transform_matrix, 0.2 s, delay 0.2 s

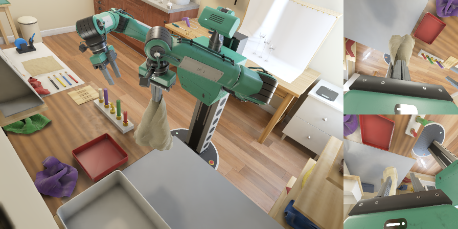R 631 -84 1211, -22 37 -90, -86 -51 0, 53. L 623 164 1271, -14 -6 -99, 28 -96 1, 2. Base. Camera 1036 570 1727, -58 -46 -67, -71 69 14
right matrix: 0.463 -0.859 -0.219 0.631 -0.775 -0.512 0.370 -0.084 -0.430 -0.002 -0.903 1.211; gripper: 0.053
left matrix: 0.950 0.276 -0.143 0.623 0.271 -0.961 -0.056 0.164 -0.153 0.014 -0.988 1.271; gripper: 0.002
base: 0.000 0.000 0.000

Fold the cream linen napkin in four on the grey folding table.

right matrix: 0.334 -0.914 -0.230 0.631 -0.709 -0.404 0.578 -0.085 -0.621 -0.031 -0.783 1.191
left matrix: 0.994 0.019 -0.109 0.622 0.015 -0.999 -0.031 0.162 -0.110 0.029 -0.994 1.274; gripper: 0.000
